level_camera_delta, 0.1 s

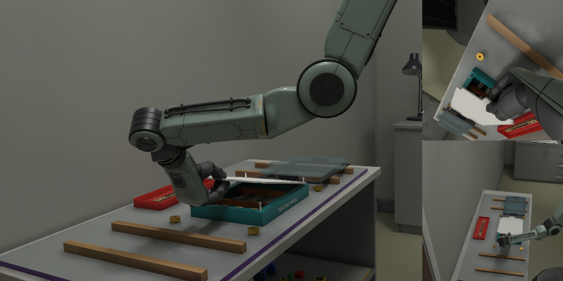R 8 256 1077, 56 12 82, -7 99 -10, 0, tips 19 45 148, 29 61 148, 7 62 147, -13 40 81. Base. Camera 370, -1 15 99, 100 6 0

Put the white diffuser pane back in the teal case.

R500503499493500504500t509548472i496478488m499481488r500500500 B500500500
